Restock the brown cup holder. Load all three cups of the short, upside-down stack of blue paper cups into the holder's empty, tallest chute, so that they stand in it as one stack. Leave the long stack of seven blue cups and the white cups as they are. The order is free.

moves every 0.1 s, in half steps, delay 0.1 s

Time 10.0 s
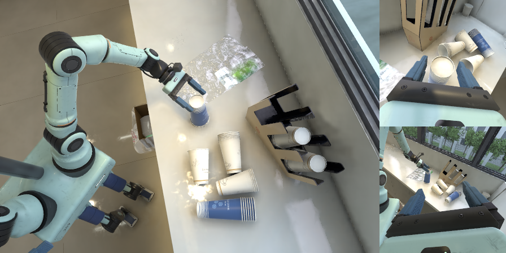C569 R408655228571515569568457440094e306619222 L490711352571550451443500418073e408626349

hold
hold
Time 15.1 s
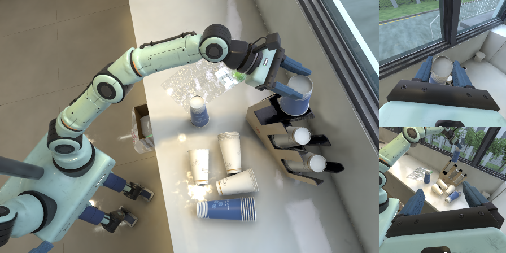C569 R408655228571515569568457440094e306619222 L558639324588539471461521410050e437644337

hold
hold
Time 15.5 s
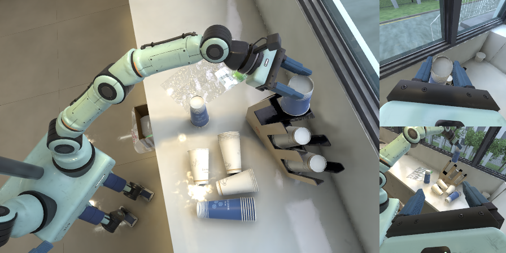C569 R408655228571515569568457440094e306619222 L558639324588539472461521410050e437644337

L502522502503500505500
L507548507506498509500
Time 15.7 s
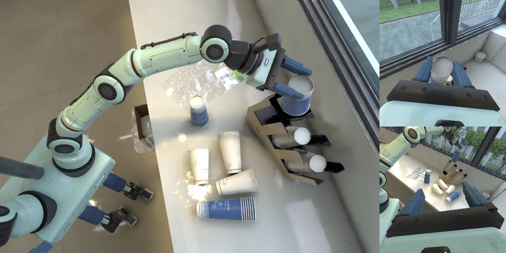C569 R408655228571515569568457440094e306619222 L558639324588539472461522410050e437644337

L512580513509496516500
L513596517510496520500
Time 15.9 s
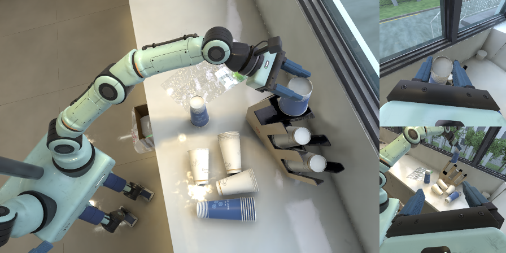C569 R408655228571515569568457440094e306619222 L559644325586543473461522410050e438645337

L512606519512496523500
L512608521510496522500
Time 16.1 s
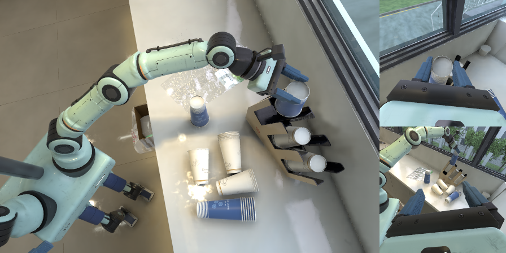C569 R408655228571515569568457440094e306619222 L560653326584549476461522411050e439647337

L512610521510494520500
L510610522510494520500
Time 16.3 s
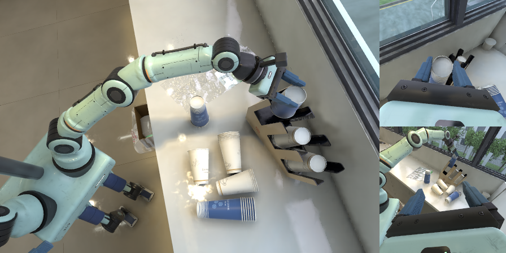C569 R408655228571515569568457440094e306619222 L561662328581555478461522411050e441650336

L508608522510494520500
L506602522508496520500
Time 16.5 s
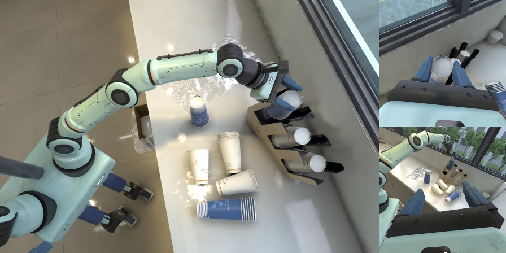C569 R408655228571515569568457440094e306619222 L561671330578560481461523411050e443652336

L502590519507496516500
L500580518506496511500
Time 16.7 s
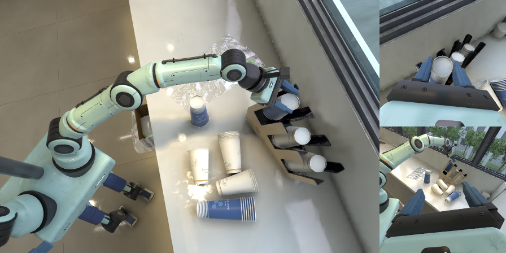C569 R408655228571515569568457440094e306619222 L562679332575564483461522411050e444655336

L494570519e495502525
L489564522e487494534
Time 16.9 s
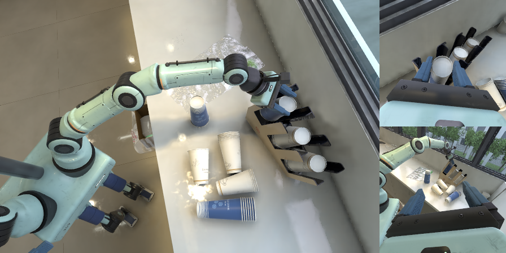C569 R408655228571515569568457440094e306619222 L562685333573566485461523411050e444656337

L488554518500500502500e485490534
L489540514500500500511e487490524
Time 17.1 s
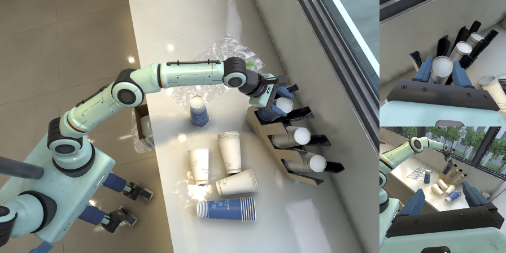C569 R408655228571515569568457440094e306619222 L560690335573567485461523411050e443655340

L493524507e493492513
Le497496505
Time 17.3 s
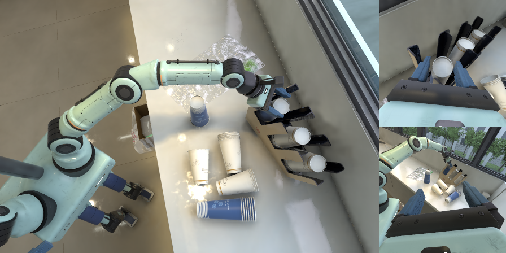C569 R408655228571515569568457440094e306619222 L560693336573567485461523411061e442654342

L498504502
hold
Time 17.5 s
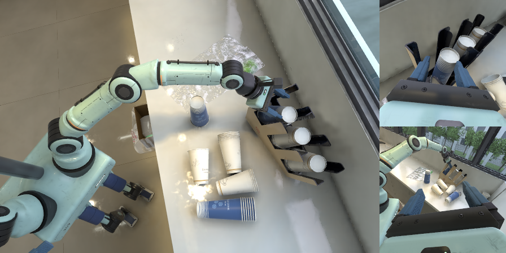C569 R408655228571515569568457440094e306619222 L560693336573567485461523411061e442654342

hold
hold
hold
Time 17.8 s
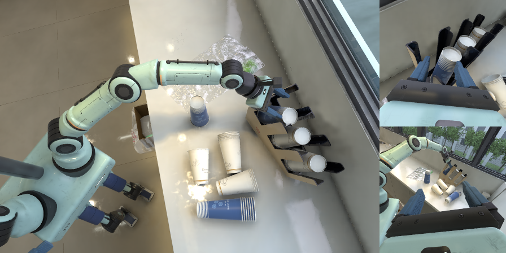C569 R408655228571515569568457440094e306619223 L560693336573567485461523411061e442654342

L490486500
L482468500500502500500
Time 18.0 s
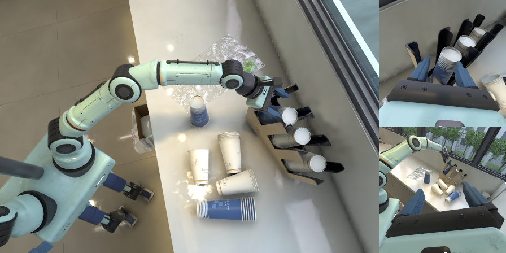C569 R408655228571515569568457440094e306619222 L559693336573567485461523411061e442654342

L474438497504504499500
L475420491511510498497
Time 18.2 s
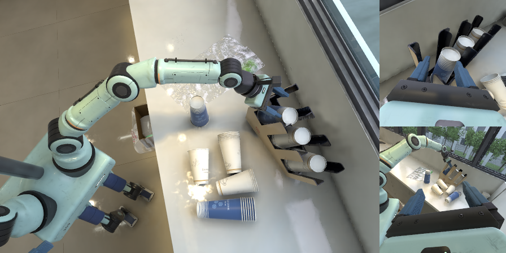C569 R408655228571515569568457440094e306619222 L557689336573567485461523411061e440651342

L483416484524516493500
L492424480537524487496
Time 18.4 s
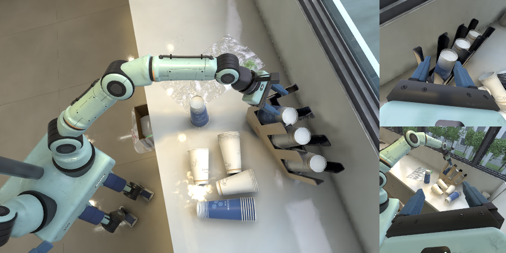C569 R408655228571515569568457440094e306619222 L556682335573566486458528414058e438648341

L500448478549528481500
L508470479556530477494
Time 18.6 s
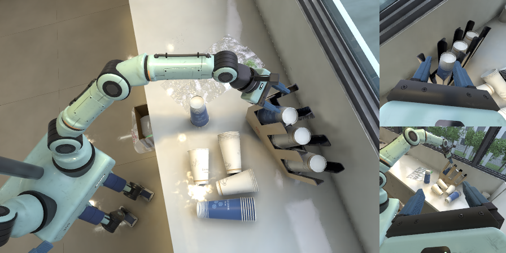C569 R408655228571515569568457440094e306619222 L555677333575565488453541422054e436645340

L510488480560530475500
L514496482562530478486
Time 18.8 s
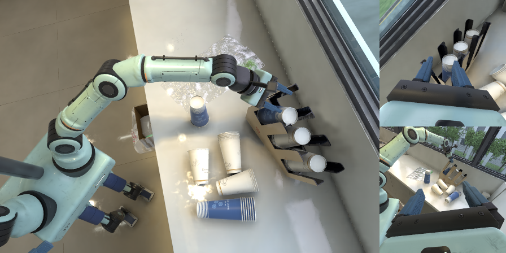C569 R408655228571515569568457440094e306619223 L556675331579561492450556434048e435643339

L516502481564528485500
L520510484567524491484
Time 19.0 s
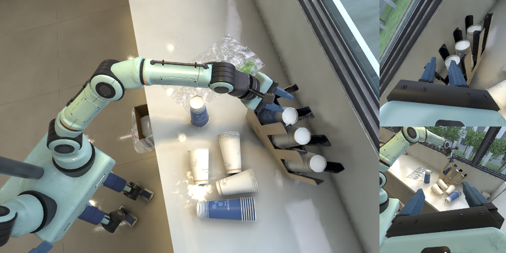C569 R408655228571515569568457440094e306619223 L557675330582558496449570450034e435642337

L522518482570520498500
L524522484569518500488
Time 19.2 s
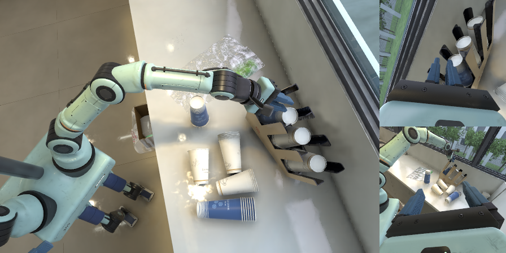C569 R408655228571515569568457440094e306619222 L559676329582557503447578468018e436643334

L526522485571518502500
L525524487569518502495
